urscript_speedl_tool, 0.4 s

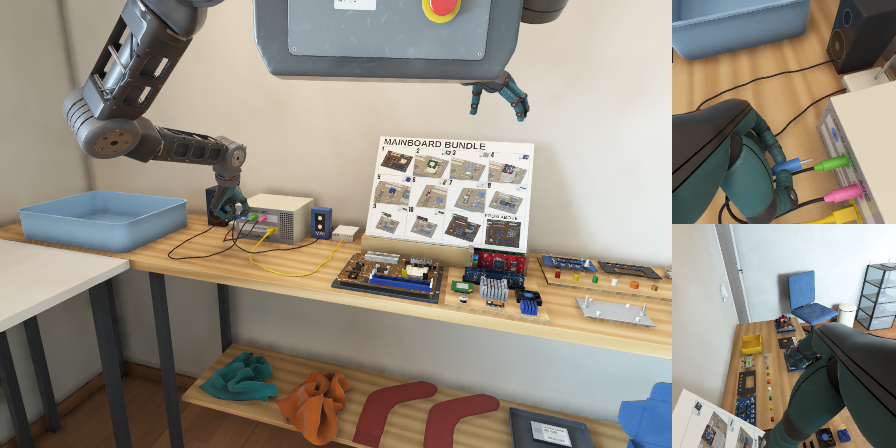R 374 23 980, 43 80 42, 74 -5 -67, 96, tips 15 -12 123, 21 106 124, 4 106 125, -13 107 122. L -269 347 1144, 49 83 27, 87 -45 -21, 1, tips 17 -34 106, 19 -56 107, 6 -45 63, -10 -42 56. Camera 1257, 1 30 95, 100 -2 0

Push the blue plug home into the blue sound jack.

speedl(in_tool([0.000, 0.000, 0.000, 0.00, 0.00, 0.00]), a=5) # right
rq_move(0) # right
set_thumb([0.000, 0.000, 0.000]) # right
set_index([0.000, 0.000, 0.000]) # right
set_middle([0.000, 0.000, 0.000]) # right
set_ring([0.000, 0.000, 0.000]) # right
speedl(in_tool([-0.001, -0.040, -0.005, -0.06, -0.01, -0.06]), a=5) # left
rq_move(255) # left
set_thumb([0.000, 0.000, 0.000]) # left
set_index([0.000, 0.000, 0.000]) # left
set_middle([0.000, 0.000, 0.000]) # left
set_ring([0.000, 0.000, 0.000]) # left
